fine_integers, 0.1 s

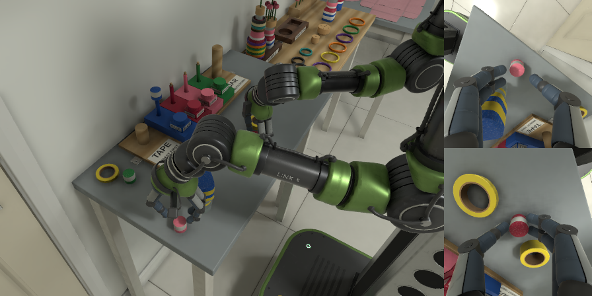R 405 8 22, 0 0 -100, -87 49 0, 27, tips 0 -23 145, 12 21 146, -12 22 146. L 411 352 61, 0 0 -100, 86 50 0, 37, tips 0 27 145, 12 -27 147, -12 -27 147. Base. Camera 135 650 689, 35 -59 -72, -84 -53 3
40468,771,2187,15852,-27113,49,2749,0,-2307,14496,1152,2129,14634,-1151,2174,14614,41124,35222,6105,15624,27222,27,3702,0,2735,14515,1152,-2671,14652,-1151,-2682,14657,0,0,0

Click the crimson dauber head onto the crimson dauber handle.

40476,773,2176,15852,-27117,52,1940,0,-1837,14496,1151,1666,14634,-1152,1709,14614,41129,35228,6103,15625,27224,23,3657,0,2685,14450,1151,-2649,14650,-1152,-2660,14656,-1,5,0
